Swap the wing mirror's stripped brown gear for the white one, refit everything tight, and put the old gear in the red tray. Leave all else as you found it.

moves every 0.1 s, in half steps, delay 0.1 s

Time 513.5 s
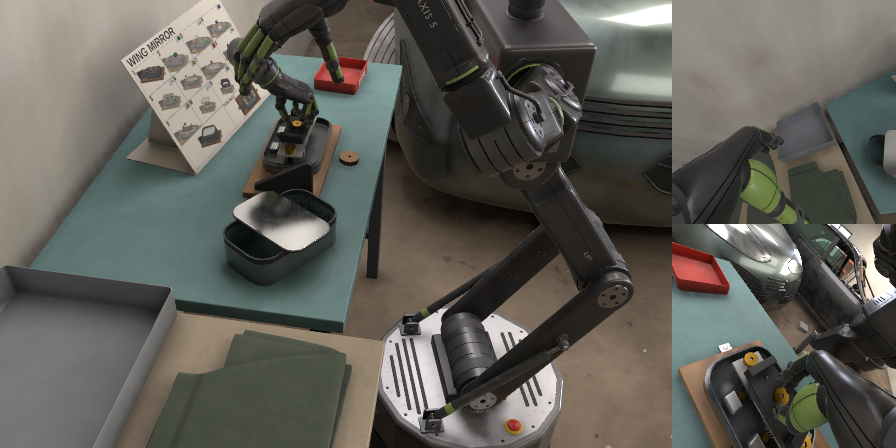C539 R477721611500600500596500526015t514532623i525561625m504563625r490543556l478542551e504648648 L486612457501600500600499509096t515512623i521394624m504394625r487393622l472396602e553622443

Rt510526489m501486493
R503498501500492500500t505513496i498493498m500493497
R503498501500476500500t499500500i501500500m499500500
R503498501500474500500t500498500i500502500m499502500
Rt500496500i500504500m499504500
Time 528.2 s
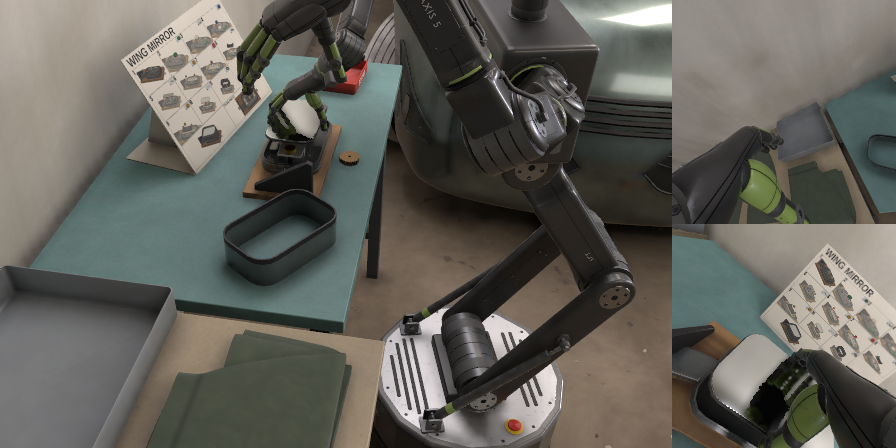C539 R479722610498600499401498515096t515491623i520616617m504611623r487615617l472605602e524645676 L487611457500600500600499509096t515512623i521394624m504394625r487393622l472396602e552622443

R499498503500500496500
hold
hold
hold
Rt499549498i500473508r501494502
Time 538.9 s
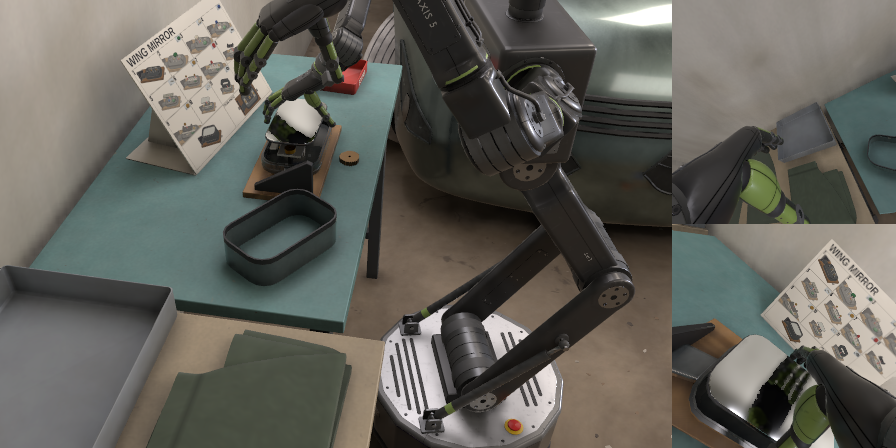C539 R478721611501600499401501515096t515469611i521624611m504625613r487625609l471620589e525645677 L486612458501600500600499509096t515512623i521394624m504394625r487393622l472396602e552622443

R503458501l500501499
R503460501
R503470501
R501480502
Rl500500501
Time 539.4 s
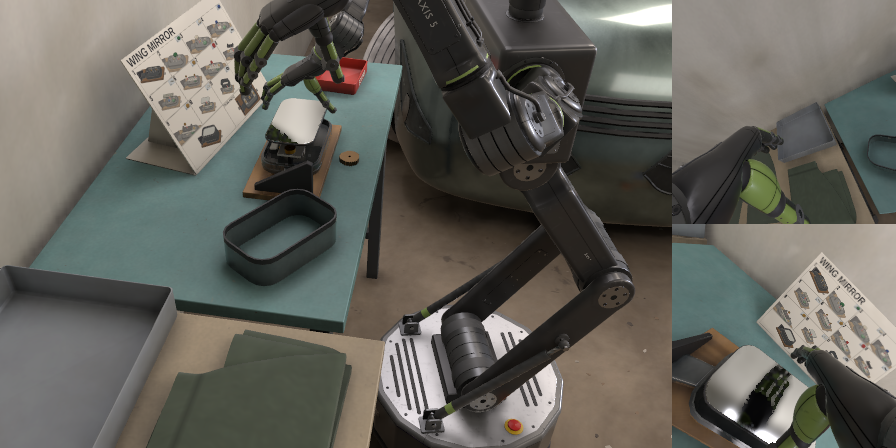C539 R478713611501600499401501515096t515468611i521625611m504626612r487626608l471621588e527642678 L486612458501600500600499509096t515512623i521394624m504394625r487393622l472396602e553622443

hold
hold
Rt500500501i500499501
Rt500504503i501495504m501497502r500493504l500499501
Rt500510508i502489509m502491507r500460508l501483513
Rt500515510i502486510m502485511r501424487l504446516
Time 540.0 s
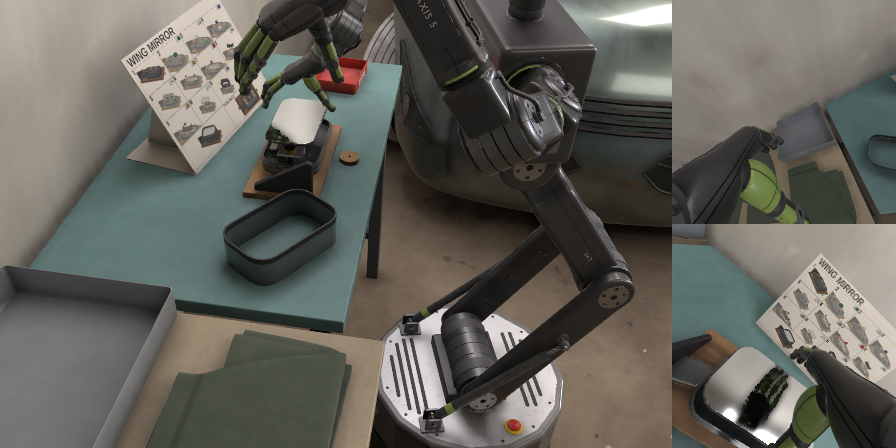C539 R478712611501600499401501515096t515470613i522622614m504624613r487622611l471620589e527642678 L486612458501600500600499509096t515512623i521394624m504394625r487393622l472396602e552622443

Rt499516508i502486508m502484510r502427464l508423489
Rt501511505i501490505m501489507r504457455l506439460
Rt500505502l505472459
Rm500498501l501497477
Rr500499494l501500494
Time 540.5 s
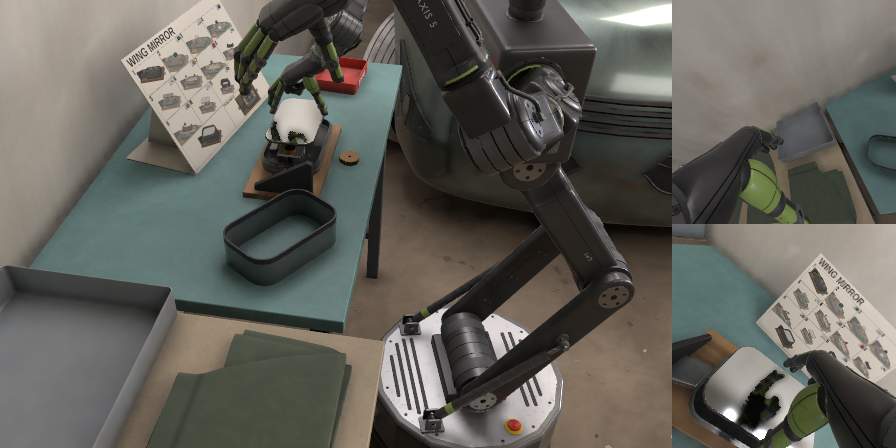C539 R478712611501600499401501515096t515488623i524606624m506607625r490540571l478539565e527642678 L486612458501600500600499509096t515512623i521394624m504394625r487393622l472396602e552622443

R500494496500502500500t500511501i500488501m500489499r500500495l500500497
R497484484500504500500m500488500
R492482462500510500500t500514501i500487500m500488500
R487488436500518500500i500489500m500487501
R481496412502522499500i500487500m500488500e418480398
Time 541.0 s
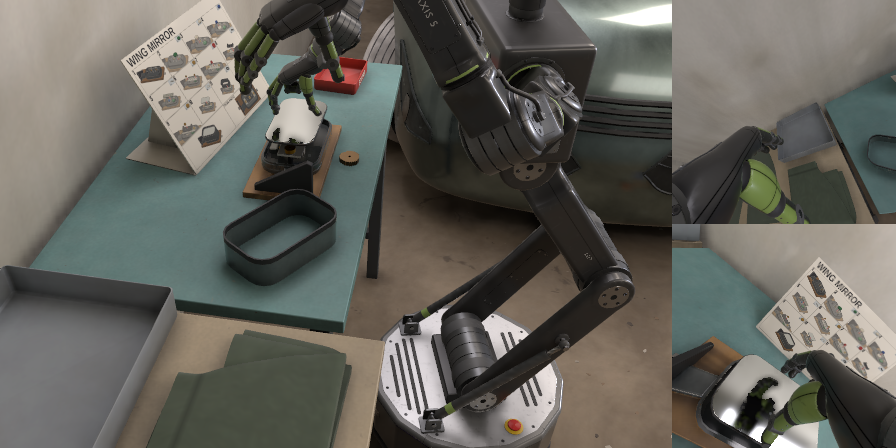C539 R477710605501600499402501520078t515500624i524592625m506594625r490540566l479539560e523640674 L486612458501600500600499509096t515512623i521394624m504394625r487393622l472396602e552622443

R476498397502526499500i500487500m500488500
R476498390500528500500t500502498i500488500m500488500
R476498390501528502500t500509499i500488500m500488500
R477496392501528502500t500511500i500490500m500488500
R477496392501528502500t500512500i500495500m500494500
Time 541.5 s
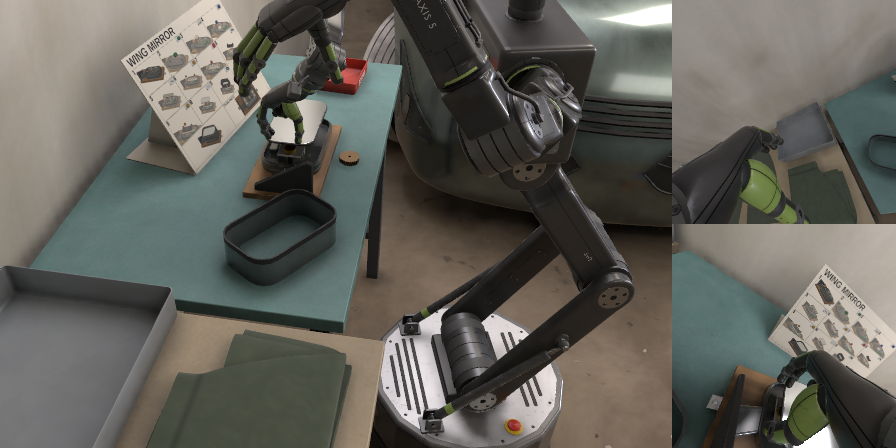C539 R470710576501600499410501544049t515509624i524572625m506574626r490540566l479539560e503638643 L486612457501600500600499509096t515512623i521394624m504394625r487393622l472396602e553622443

R477498394500528500500t500512500i500497500m500495500
R477498394500528500500t500511500m500498500
R478498400501526502500t500503499i500497499m500496499l500500499
R479498409501524502500t501516497i499491498m500491497r500500498l500500498e513530385
R483504427498520501500t500503500i500498500m500498500r499500500l501500500e514546408
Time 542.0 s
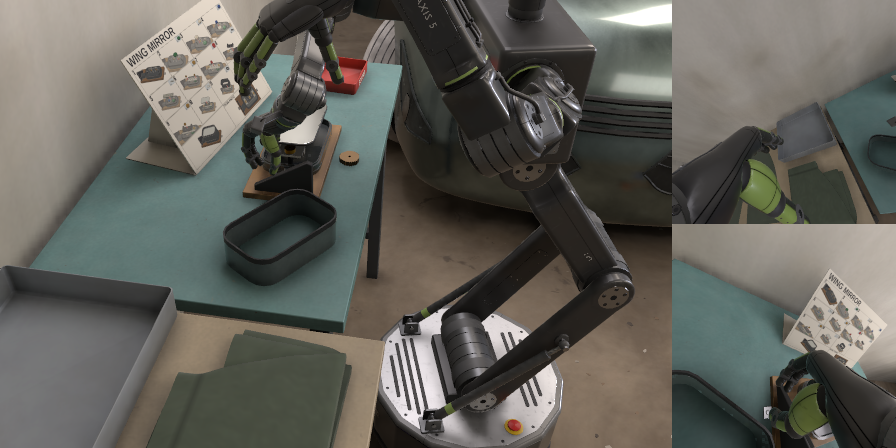C539 R462710545501600500426501567025t515525624i524565625m506564624r490540565l478539559e499645602 L486612457501600500600499509096t515512623i521394624m504394625r487393622l472396602e553622443

R490518448498514501500t501514497i499495499m500495498r500500498l501500499e514552428
R493528470499508503500t500496501i501505501m500506501r500500501l500500501e514550452 Le500502500
R496526486499504503500m500505501e508538474
R498518496t499493502e504528489
R501510502e501522493
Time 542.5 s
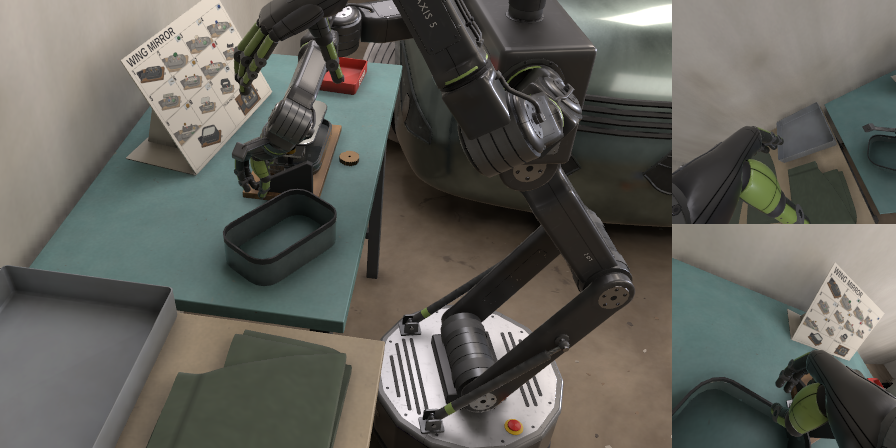C539 R460715537501600499431501573023t515528624i524566625m506567625r490540566l478539560e501654591 L486612457501600500600499509096t515512623i521394624m504394625r487393622l472396602e552622443

R503504503500500500500e501516493
hold
hold
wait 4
R502496504
hold
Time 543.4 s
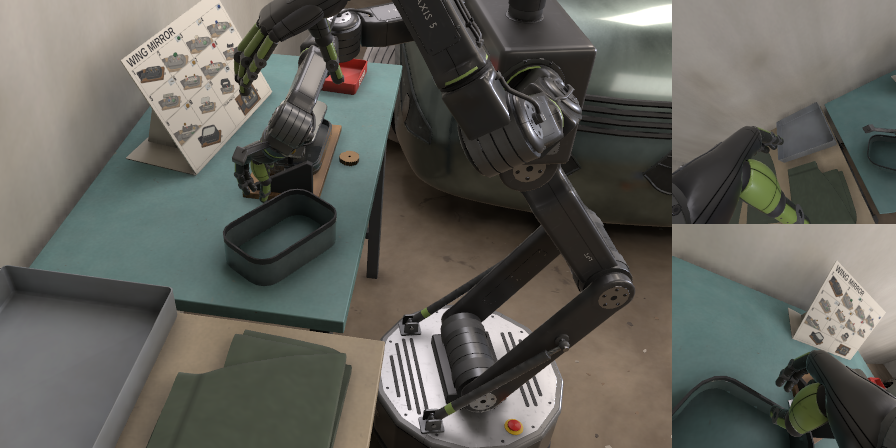C539 R460717537501600500431501573026t515526624i524567625m506567625r490540566l478539560e502657591 L486612457501600500600499509096t515512623i521394624m504394625r487393622l472396602e553622443

R502498504
R502498504
hold
R502504504
R504520505501500502500
R504532505e504532494
R503536503501500502500e507540495
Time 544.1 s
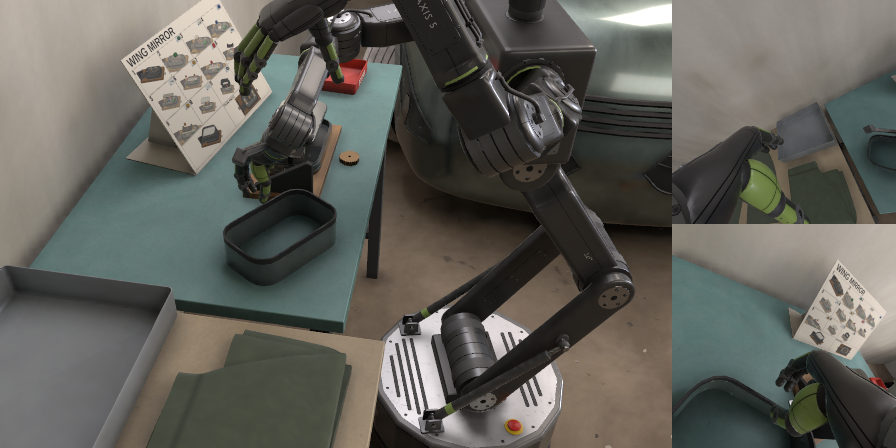C539 R460718537501600500431501573026t515526624i524567625m506567625r490540566l478539560e502658591 L486612457501600500600499509096t515512623i521394624m504394625r487393622l472396602e552622443

R503532503t500506500i500496500m500495500
R503528503
R503520503i500495500m500495500
Rt500505500i500495500m500495500
Rt500504500i500495500m500495500
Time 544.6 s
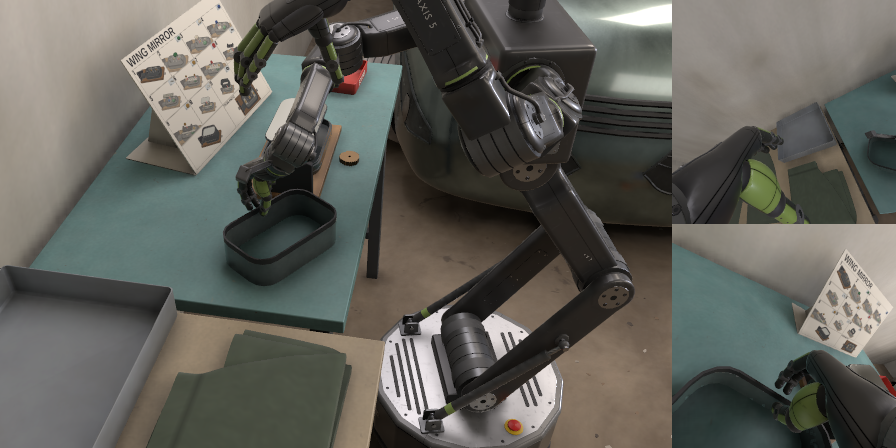C539 R461727537500600500432500573016t515532624i524563625m506563625r490540566l478539560e503665591 L486612457501600500600499509096t515512623i521394624m504394625r487393622l472396602e553622443

Rt500504500i499495500m500495500
Rt500504500i499495500m500495500
Rt500504500i500495500m500495500
Rt500505500i500495500m500495500
Rt500505500i500495500m500497500
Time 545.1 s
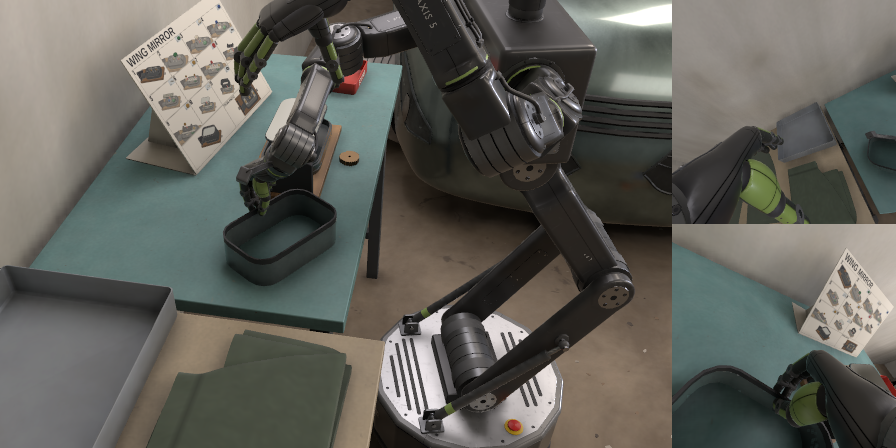C539 R461727537500600500431500573003t515537624i524555625m506555626r490540566l478539560e503665591 L486612457501600500600499509096t515512623i521394624m504394625r487393622l472396602e553622443

Rt501508497i499497498m500496497
Rt503526487i497488494m499488492r500501498l501500498
Rt506541474i495480488m498480486r500500497
Rt507544469i494477487m498478485l501500497
Rt508543471m498478486r500500497l501500497
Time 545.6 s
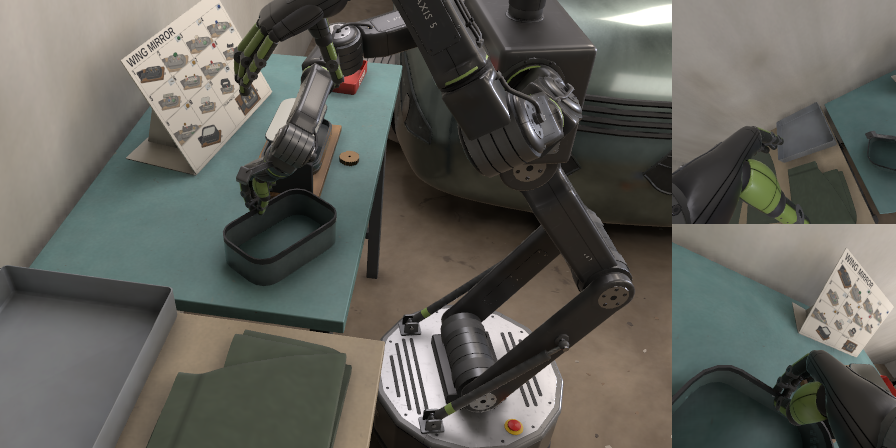C539 R461727537500600500431500573000t515541623i523553625m506553624r490540564l479539558e503665591 L486612457501600500600499509096t515512623i521394624m504394625r487393622l472396602e553622443

R502488504t508543471r500500497
R502470504r500500497l500500498
R501450502r500500497l500500498
R501436502
R502428504r500501497l500501498
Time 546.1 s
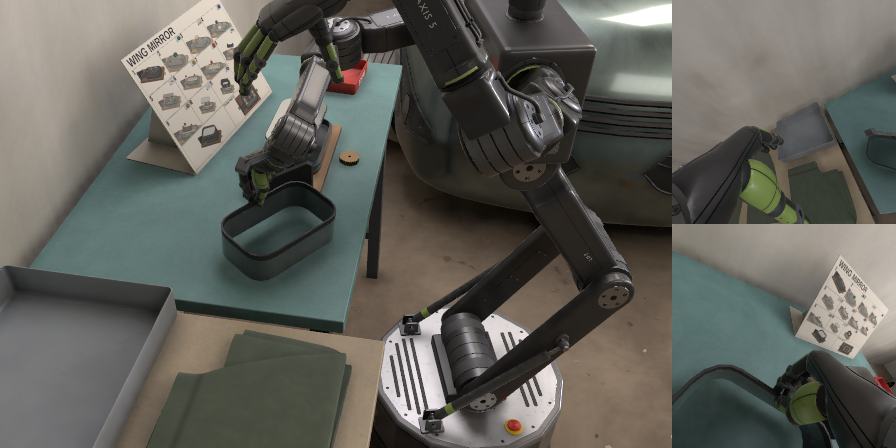C539 R461720537500600500431500573000t515541624i524552625m506553624r490540560l479539554e502662592 L486612457501600500600499509096t515512623i521394624m504394625r487393622l472396602e553622443

R502426504
R501428502
R503428501r499501499l500501499
R502428510500498500500
R502434525497494499500e493452525
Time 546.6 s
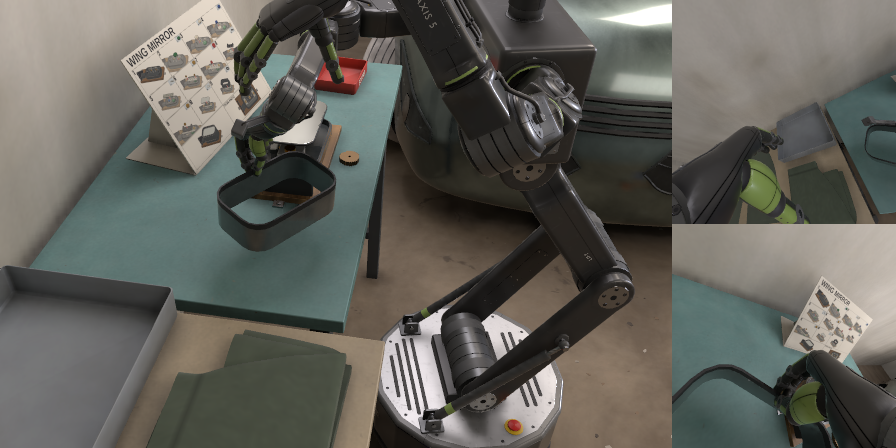C539 R461701537500600500431500573000t515541624i524552625m506553624r490541557l478541552e501652593 L486612457501600500600499509096t515512623i521394624m504394625r487393622l472396602e553622443

R499446548497490499500r500501499l500501499e488456553
R498466580498484496500e487454589
R497482602498478495500e492446611
R497492613498476495500e500458624
R498496615498476495500e507484630
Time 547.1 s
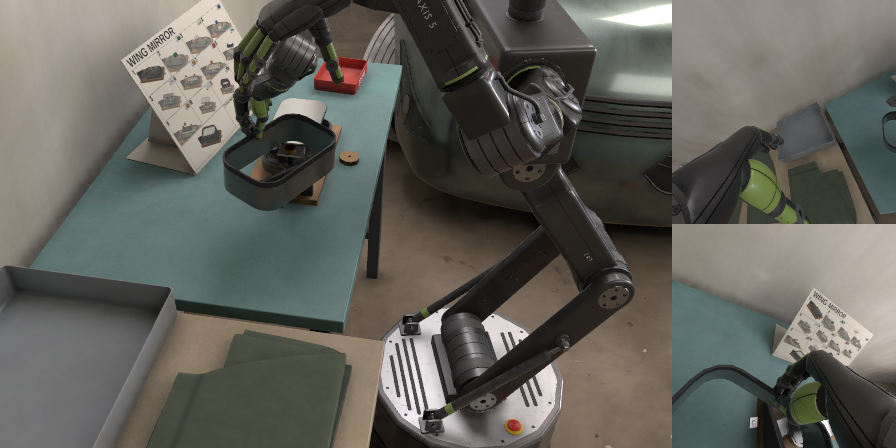C539 R460692556502600499422502562000t515541624i524552625m506553624r490542556l478542551e499638612 L486612457501600500600499509096t515512623i521394624m504394625r487393622l472396602e552622443

R498498615498476495500e516494626
R498498615498474495500e527500626
R498498615498474495500
R497496613498476495500
R497498613499476494500e549524607
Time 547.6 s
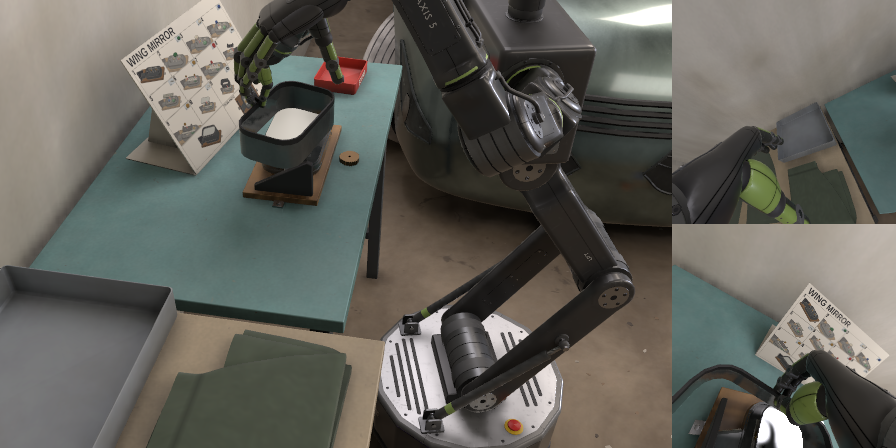C539 R459692586506600498409507542000t515541624i524552625m506553624r490542556l478542551e505637647 L486612457501600500600499509096t515512623i521394624m504394625r487393622l472396602e553622443

R497498606499478494500e553524595
R497498593498480496500
R498502575498484496500
R501516556501488497500
R501524537501492497500
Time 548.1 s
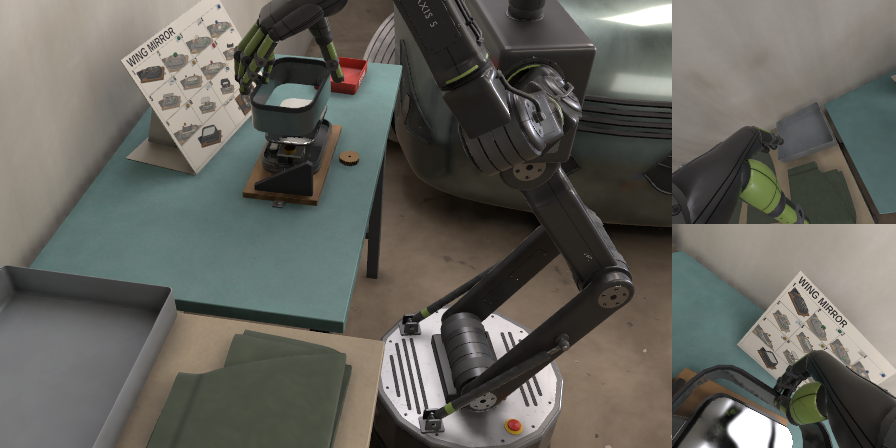C539 R458693611510599499404510524000t515541624i524552625m506553624r490542556l478542551e519641670 L486612458501600500600499509096t515512623i521394624m504394625r487393622l472396602e553622443

R501522517
R500514504
R502508499
R504504498
hold
